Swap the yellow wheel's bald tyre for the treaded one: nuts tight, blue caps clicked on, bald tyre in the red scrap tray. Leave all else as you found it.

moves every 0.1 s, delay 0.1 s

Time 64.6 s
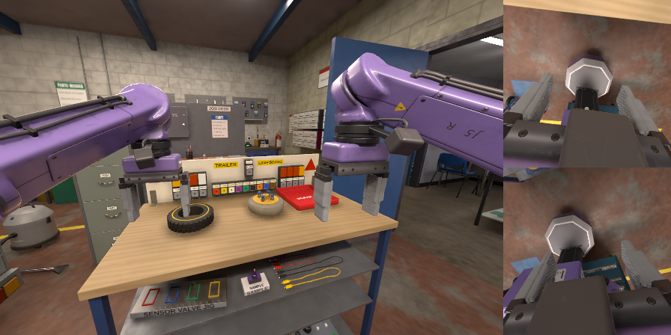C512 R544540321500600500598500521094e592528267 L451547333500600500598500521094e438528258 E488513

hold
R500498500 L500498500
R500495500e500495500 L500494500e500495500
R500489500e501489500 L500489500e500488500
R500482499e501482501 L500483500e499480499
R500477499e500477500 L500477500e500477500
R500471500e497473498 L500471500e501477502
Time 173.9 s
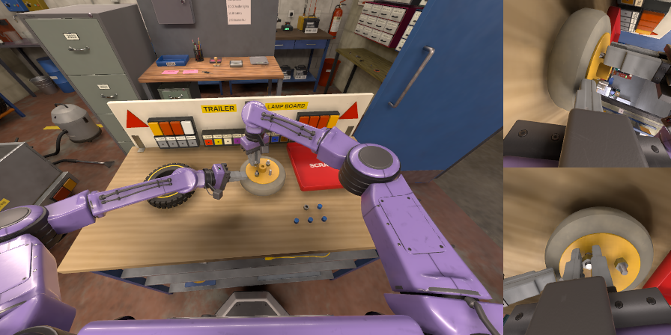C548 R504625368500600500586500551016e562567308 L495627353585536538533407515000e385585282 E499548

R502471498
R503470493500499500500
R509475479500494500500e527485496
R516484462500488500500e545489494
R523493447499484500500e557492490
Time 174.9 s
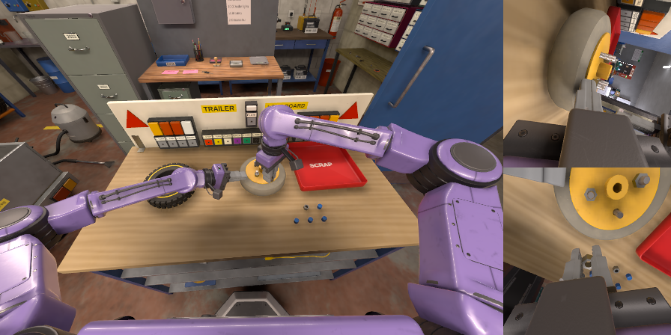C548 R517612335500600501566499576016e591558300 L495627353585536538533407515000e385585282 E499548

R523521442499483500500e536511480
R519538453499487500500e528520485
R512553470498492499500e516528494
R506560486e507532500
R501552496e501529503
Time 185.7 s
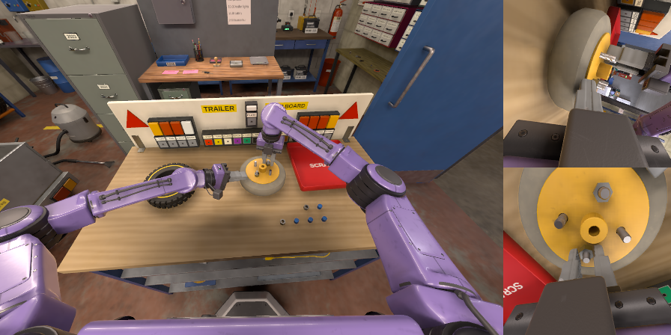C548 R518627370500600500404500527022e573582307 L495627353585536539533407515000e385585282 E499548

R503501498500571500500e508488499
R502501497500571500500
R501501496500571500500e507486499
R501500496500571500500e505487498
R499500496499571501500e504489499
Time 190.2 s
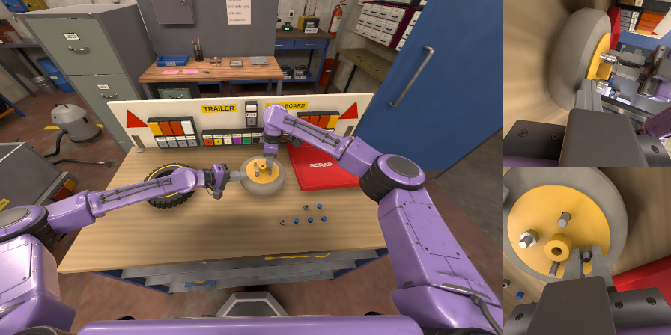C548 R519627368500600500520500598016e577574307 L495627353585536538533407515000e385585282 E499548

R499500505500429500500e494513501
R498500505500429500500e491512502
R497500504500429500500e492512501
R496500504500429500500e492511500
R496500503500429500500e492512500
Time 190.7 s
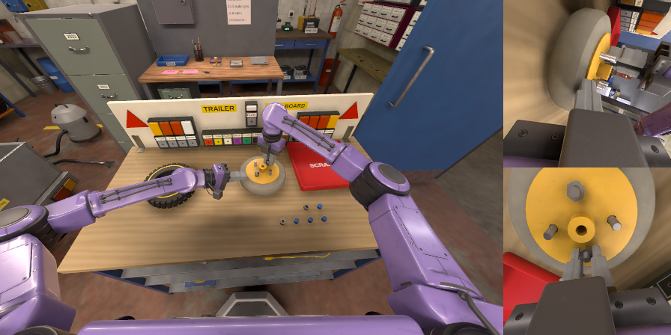C548 R519627370500600500414500551016e574581307 L495627353585536538533407515000e385585282 E499548

R495500502500429500500e492513499
R495500501500429500500e493511499
R496500500500429500500e494510499
R496500499500433500500e495510499
R497500499500454500500
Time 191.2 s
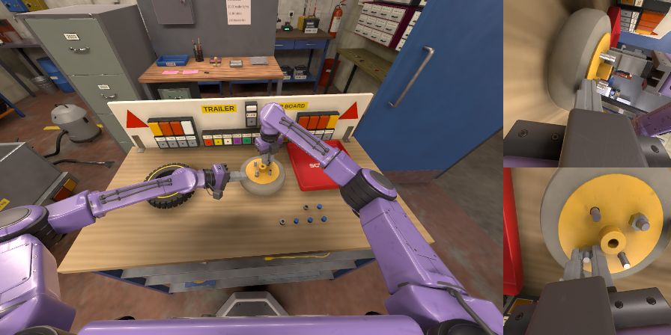C548 R517627370500600500417500445016e571586307 L495627353585536539533407515000e385585282 E499548

hold
hold
R500500501500499500500
hold
hold
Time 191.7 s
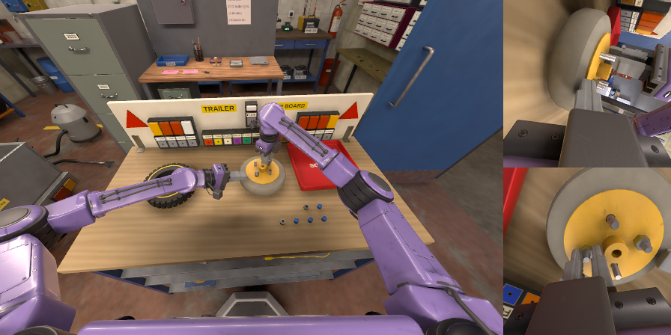C548 R516627369500600500437500423016e570588307 L495627353585536538533407515000e385585282 E499548

R501500502500525500510
R502500503500550500506e504492500
R503500503500567501500
R504501503500571500500e505490501
R505501502500571500500e507490500
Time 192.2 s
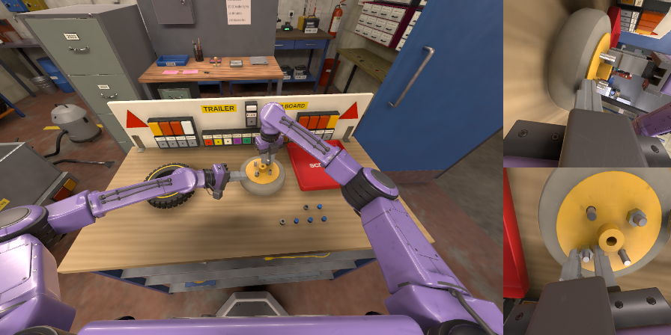C548 R517627370500600500404500472022e571585307 L495627353585536538533407515000e385585282 E499548

R505501500500571500500e508489500
R504501499500571500500e508488500
R504500498500571500500e508487500
R503500498500571500500e506489500
R502500497500571500500
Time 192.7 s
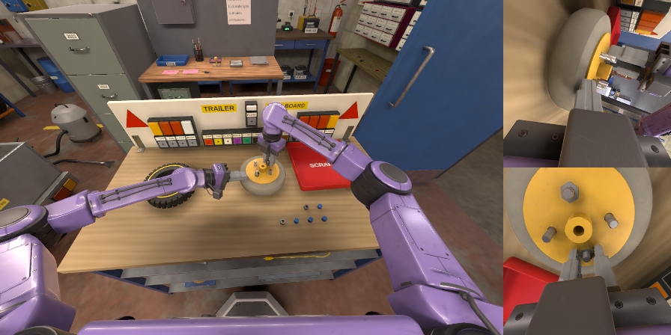C548 R519626369500600501433500575022e575580307 L495626353585536538533407515000e385585282 E499548

R501501497500571501500e507486499
R501501497500571501500e505488500
R500501496499571501500
R499500497499567500500
R499500498499546500500e501490499
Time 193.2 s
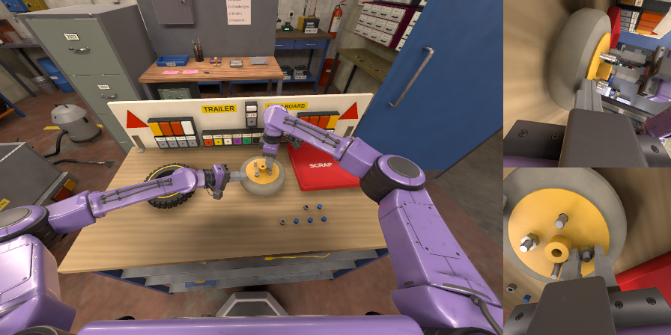C548 R519627368500600501528499596022e577574307 L495627353585536538533407515000e385586282 E499548

R499500500500518500478
R501501502500481500500
R501501504500452500500e499512501
R501501505500435500500e497515501
R500501506500430500500e495517501
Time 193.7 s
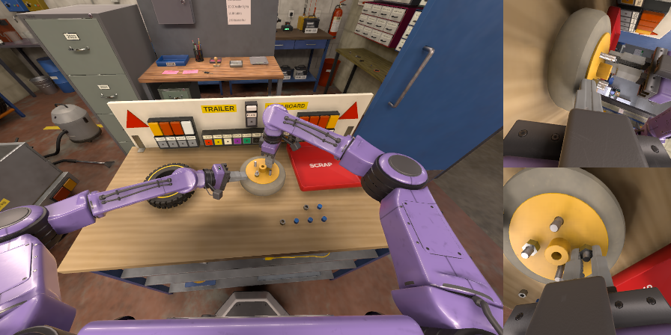C548 R519627367500600500541500591016e577573307 L495627353585536538533407515000e385585282 E499548

R499501506500429500500e494514501
R498501505500429500500e493515501
R497501505500429500500e493514500
R497501504500429500500e492513501
R496501503500429500500e493510500
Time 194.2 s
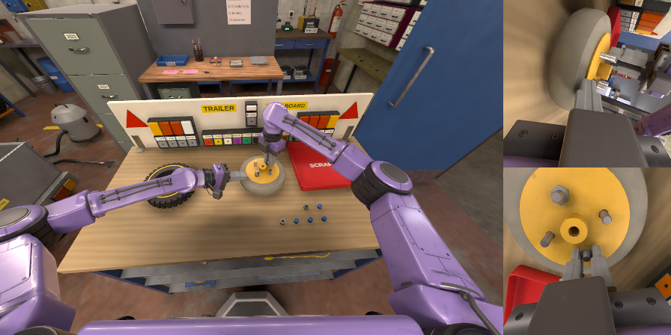C548 R519626369500600500428500569016e575579307 L495627353585536538533407515000e385585282 E499548

R495501502500429500500e492511500
R495501501500429500500e492512500
R495501500500429500500e493511500
R496501499500429500500e494513499
R496501499500433500500e495510499
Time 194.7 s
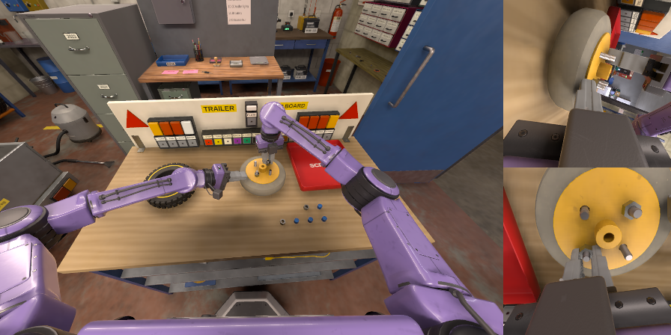C548 R517626370500600500406500465016e571585307 L495627353585536538533407515000e385585282 E499548

R497501499500454500500e498508498
R499501500500482500510
R501501502500519500506
R502501503500548500500e504493500
R502501502500565501500
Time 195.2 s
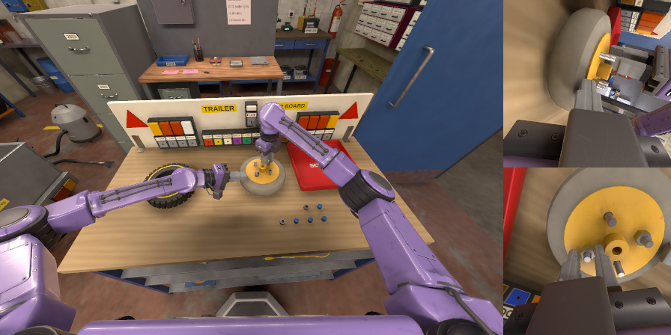C548 R516627369500600500424500435022e570587307 L495627353585536538533407515000e384585282 E499548

R504500502500570500500e505491501
R505500502500571500500e507489500
R505500501500571500500e507489500
R505501500500571500500e508488500
R504501498500571500500e508488500
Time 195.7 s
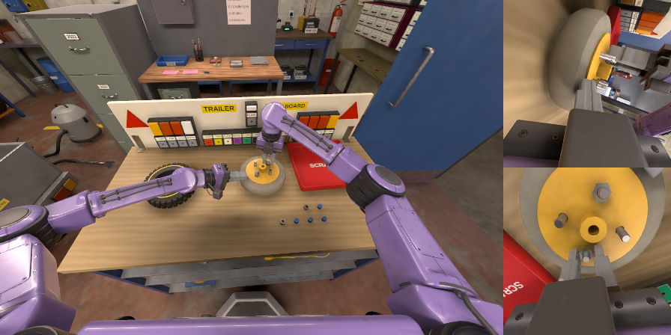C548 R518627370500600500408500538022e573582307 L495627353585536538533407515000e385585282 E499548

R503501498500571500500e508488499
R502500497500571500500
R502500497500571500500e506487499
R501500497500571500500
R499501496499570501500e505488498
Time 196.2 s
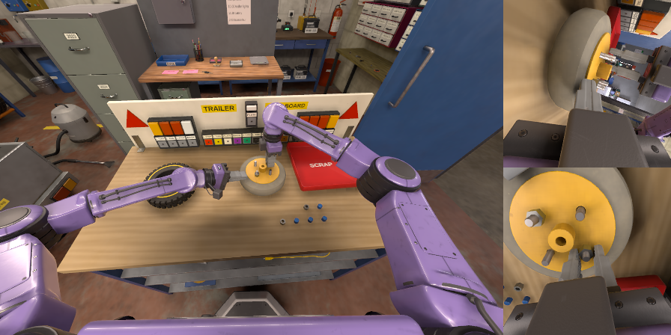C548 R520626368501600501495499600022e576576307 L495627353585536538533407515000e385585282 E499548

R499501497500567501500e504488499
R499501498499546500500
R499500500500518500478
R500501503500481500500
R501501504500452500500e500512500
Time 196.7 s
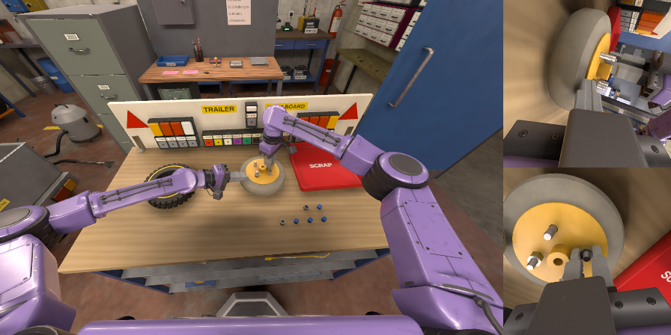C548 R519627367500600500562500578016e577572307 L495627353585536538533407515000e385586282 E499548

R501501505500435500500e497514501
R501501505500430500500e496516501 Le501499502
R500501505500429500500e494514502
R499501505500429500500e494513501
R498501505500429500500e492514501
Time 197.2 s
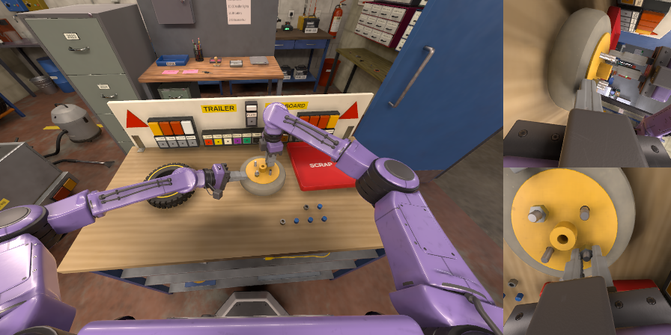C548 R519626369500600500465500594016e576577307 L495627353585536538533407515000e385585282 E499548

R497501504500429500500e491514501
R496501504500429500500e492511500
R496501503500429500500e493511499
R495501502500429500500e493511499
R495501501500429500500e493512499
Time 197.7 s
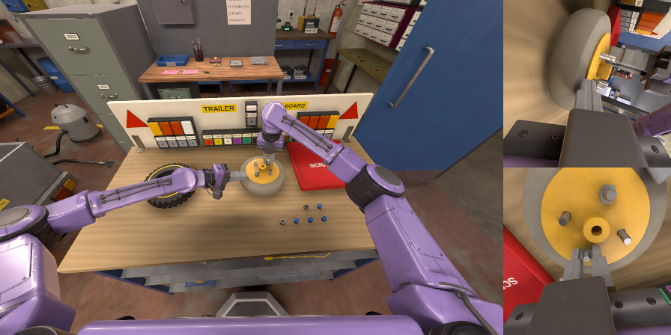C548 R518626370500600500400500509016e573582307 L495627353585536538533407515000e385585282 E499548

R496501500500429500500e494511499
R496501499500434500500e494512499
R497501499500454500500
hold
hold
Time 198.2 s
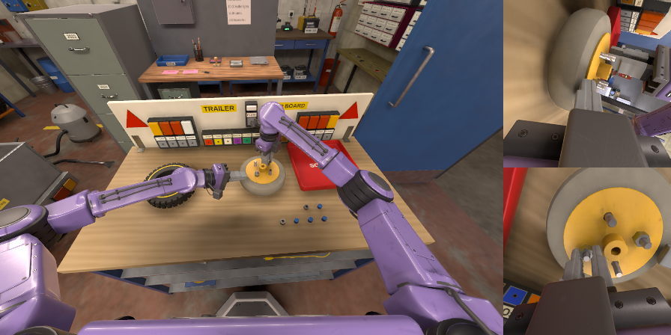C548 R516626369500600500432500426016e570587307 L495627353585536539533407515000e385585282 E499548

hold
hold
R501501502500525501510
R502501503500550501506e505492501
R503501503500567500500
R503500503500570500500e505490501
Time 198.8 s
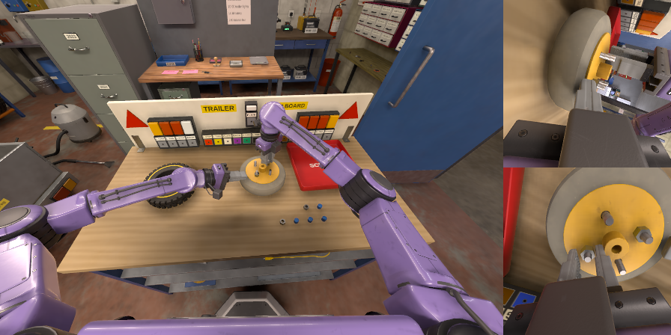C548 R517626369500600500425500434025e571586307 L495626353585536539533407515000e384585282 E499548

R505500502500571500500
R505500501500571500500e508490499
R505501499500571500500e508489500
R504501498500571500500e506490501
R503501498500571500500e508489499
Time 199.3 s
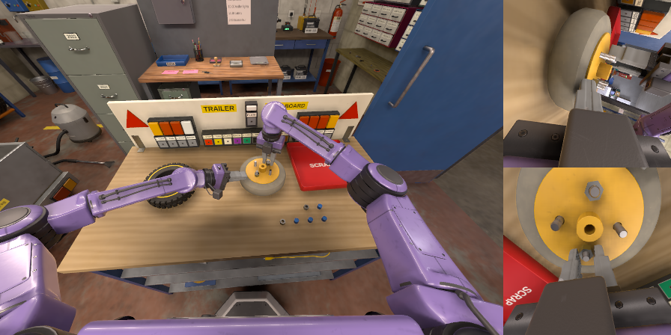C548 R518626370500600500412500548022e574581307 L495627353585536538533407515000e385585282 E499548

R502500497500571500500
R502501497499571500500e506486499
R501500497499571500500
R500501497499571500500e504487498
R499500497500567500500
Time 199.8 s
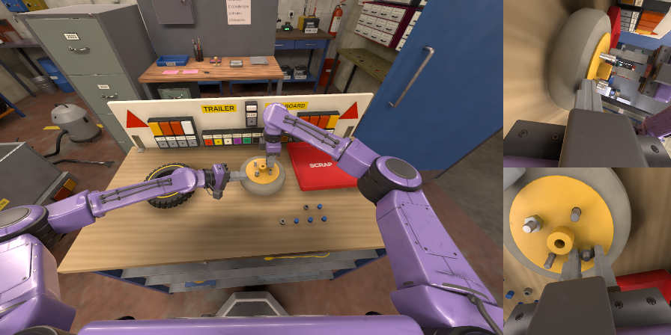C548 R519627368500600500506500600022e577575307 L495627353585536538533407515000e385585282 E499548

R499501498500546500500
R499500500500518500478
R501501502500481500500e501508500
R501500504500452500500
R501500505499434500500e498515501
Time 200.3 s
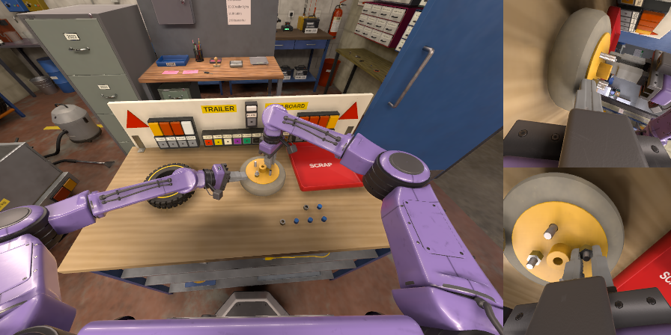C548 R519627367501600500557500582016e577572307 L495627353585536538533407515000e385585282 E499548

R500500506500429500500e496516500
R499500506500429500500e494517501
R498500505500429500500e493515501
R497500505500429500500e492513501
R497500504500429500500e494511500
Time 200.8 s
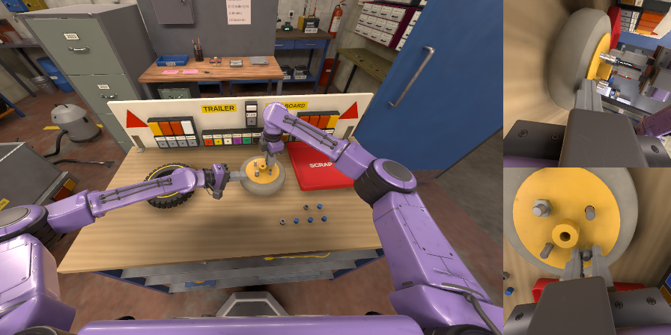C548 R519626369500600500454500589016e575578307 L495626353585536538533407515000e385585282 E499548

R496500503500430500500e493511500
R496500502500430500500e492511501
R495500501500429500500e492512500
R495501500500429500500e493511500
R496501499500429500500e493512500
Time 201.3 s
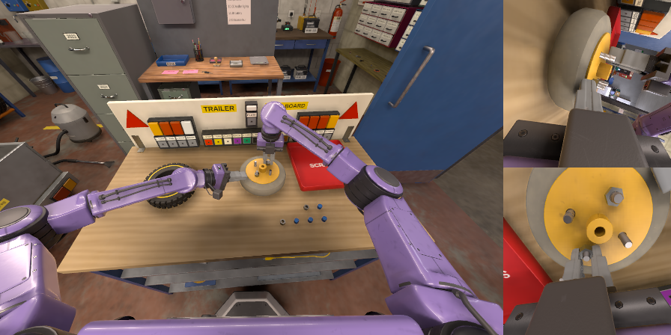C548 R518626370500600500400500498016e572584307 L495627353585536538533407515000e385585282 E499548

R496501499500433500500e495510499
R497501499500454500500e497507499
R499501500500482500510
R501501502500519500506
R502501503500548500500e503493501
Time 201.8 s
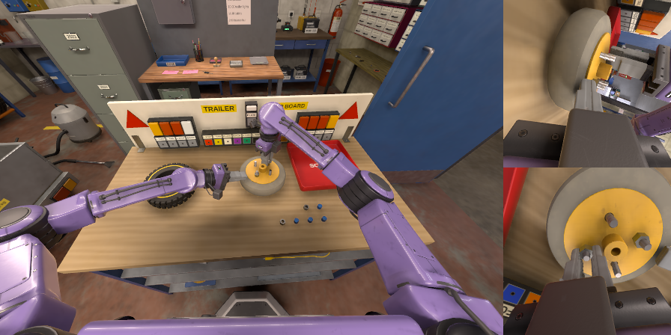C548 R516626369500600500435500424016e570588307 L495627353585536538533407515000e385585282 E499548

R503500503500565500500
R504500502500570500500e505490501
R505500502500571500500e507489500
R505501500500571501500e509489500
R505501499500571501500e508489501
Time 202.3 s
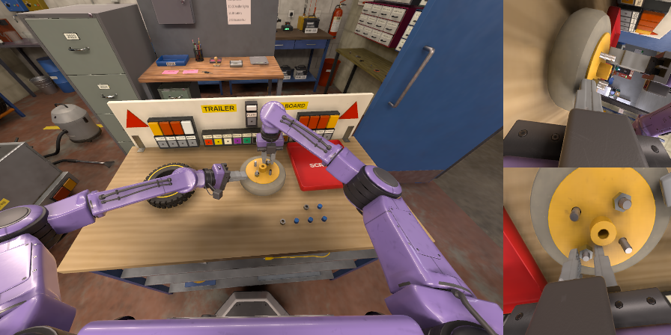C548 R518626370500600500400500505022e572583307 L495626353585536538533407515000e385585282 E499548

R504501499500571500500e508488499
R503501498499571500500e507488499
R502500497499571500500
R502500497500571500500e505486499
R501500497500571500500
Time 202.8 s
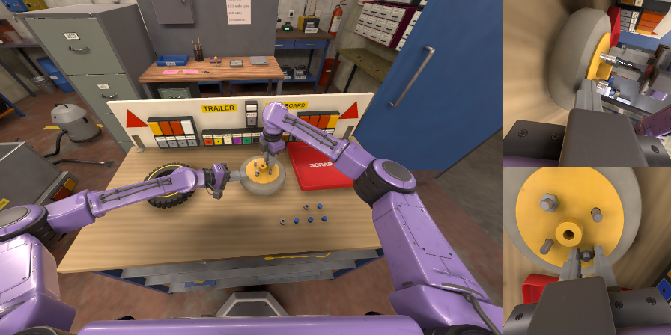C548 R519626369500600500452500588022e576577307 L495626353585536538533407515000e385585282 E499548

R500501496500570500500e503488500
R499501497500567501500e504489499
R499501498499546501500
R499500500499518500478
R500501502499481500500
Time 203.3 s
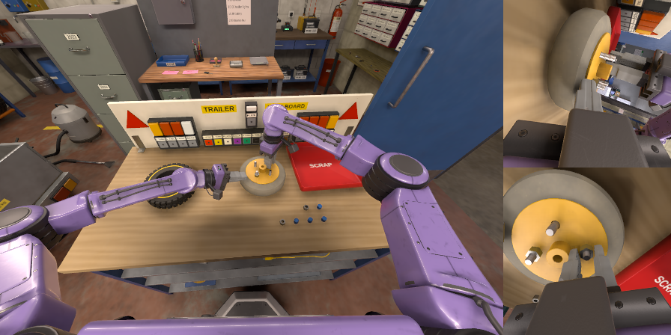C548 R519627367500600501555500584022e578572307 L495627353585536538533407515000e385586282 E499548

R501500504500452500500e498510501
R501500505500436500500e498514501
R500500506500431500500e496515500
R499500506500430500500e495514500
R498500505500429500500e493514501
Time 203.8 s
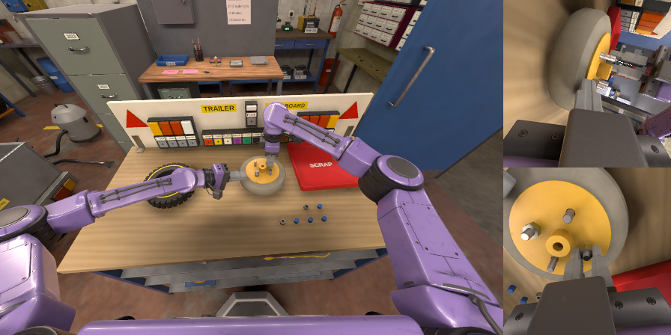C548 R519626368500600500510500600016e576575307 L495626353585536538533407515000e384585282 E499548

R497499505500429500500e493513500
R497499504500430500500e493513500
R496499503500430500500e493510500
R495499502500430500500e492511500
R495499501500430500500e493512499
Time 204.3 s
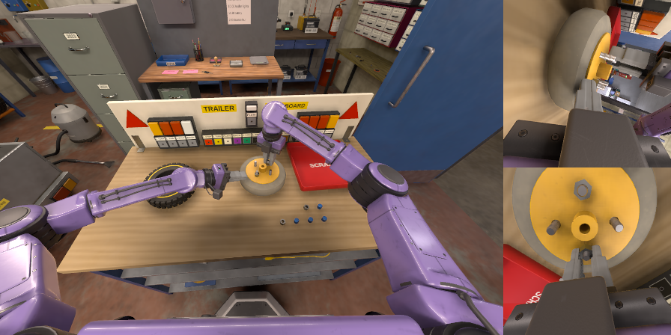C548 R519626369500600500415500552016e573581307 L495627353585536538533407515000e385585281 E499548

R495499500500430500500e493510500
R495498499500429500500e495509499
R496498499500429500500e496510498
R497498498500430500500e495511499
R497498497500434500500
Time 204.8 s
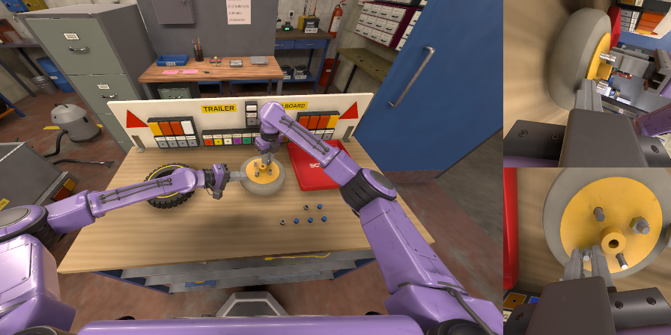C548 R517626369500600500422500437016e570586307 L495627353585536538533407515000e385585281 E499548

R498498498500455500500
R499498500500478500500
hold
R500501501499499500500
hold
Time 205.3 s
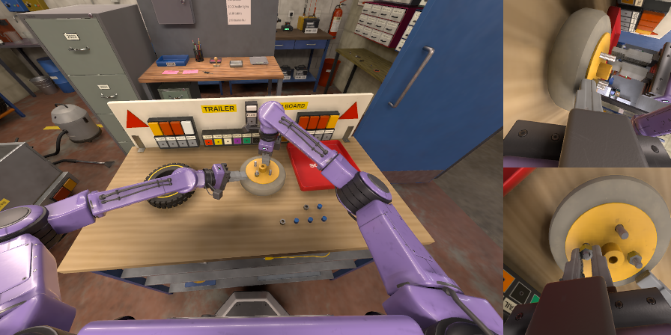C548 R516625369500600501473501404016e569589307 L495627353585536538533407515000e385585282 E499548

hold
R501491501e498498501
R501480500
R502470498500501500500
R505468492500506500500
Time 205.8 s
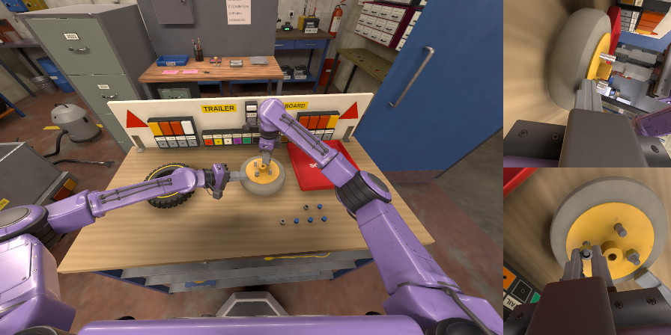C548 R516622368500600500473500404016e569587307 L495627353585536538533407515000e385585282 E499548

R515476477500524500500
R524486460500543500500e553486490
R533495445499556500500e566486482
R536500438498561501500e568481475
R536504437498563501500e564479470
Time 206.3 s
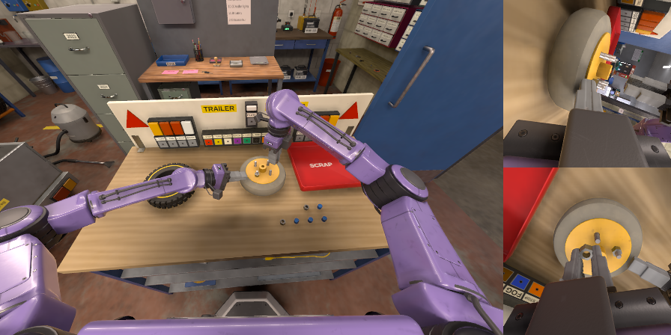C548 R522612359500600502442502418016e586580304 L495627353585536538533407515000e385585281 E499548

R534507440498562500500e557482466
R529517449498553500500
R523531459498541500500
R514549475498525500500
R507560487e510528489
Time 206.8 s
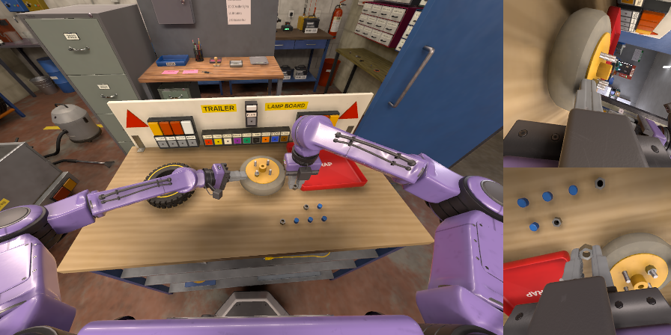C548 R537617331500600501400500501016e610574290 L495626353585536538533407515000e385585282 E499548

R503556496e505529493
R501544499e502524495
R500530501
R500522501
R500513501
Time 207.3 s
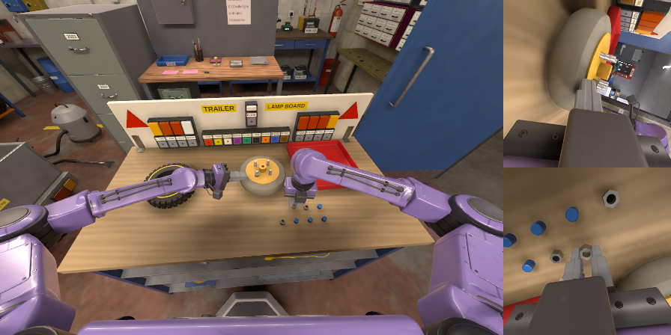C548 R539639327500600500401500511016e613585287 L495627353585536538533407515000e385585282 E499548

hold
R500503501
hold
hold
R500503501500500500510
hold
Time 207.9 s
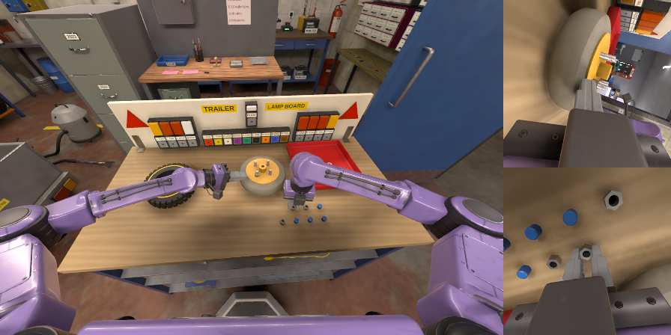C548 R539642327500600500401500511016e613586287 L495627353585536539533407515000e385585282 E499548

hold
hold
R500494501
R500483501
R499465502
R499449502e498476505
